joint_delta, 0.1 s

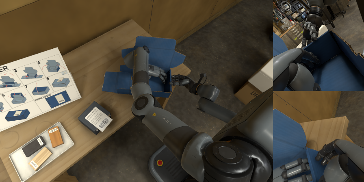R joints -36 0 -30 113 -37 -28 140, 447 -108 869, 75 61 -26, 39 -72 -58, 52, tips 13 13 123, 27 82 124, 6 81 125, -16 81 121. L joints 57 12 -58 46 104 -79 -95, 520 -43 824, -12 -12 -99, 59 79 -17, 96, tips 19 13 122, 29 -103 124, 6 -106 125, -18 -107 121. Torso joints 731. Base. Camera 200 406 1694, 34 -33 -88, -62 -78 5

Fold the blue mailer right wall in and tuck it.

R517519486525576440520483t491503499i499494500m500500500r500500500 L492496499498501505492500t495498500i501490496m500495499r500500500 B500500500
